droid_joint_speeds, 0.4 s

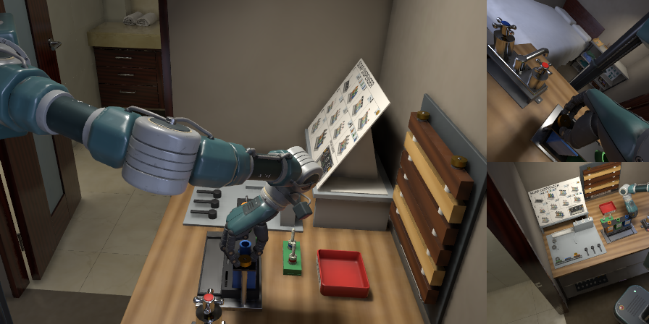R joints 78 55 -102 71 110 -99 -149, 454 -352 140, 0 0 -100, -96 28 0, 18, tips 13 30 124, 24 64 125, 6 62 124, -10 40 63, -21 39 57. Torso joints 858. Base. Camera 125 -987 750, 40 79 -47, 90 -44 2

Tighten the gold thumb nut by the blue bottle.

[-0.16, 0.46, 0.18, 0.18, 0.62, 0.81, 1.41, 0.95, -0.008, -0.045, 0.015, 0.004, 0.030, 0.009, 0.001, 0.015, 0.005, 0.000, 0.000, 0.002, -0.002, 0.001, 0.002, -0.004, 0.000, 0.000, 0.000]
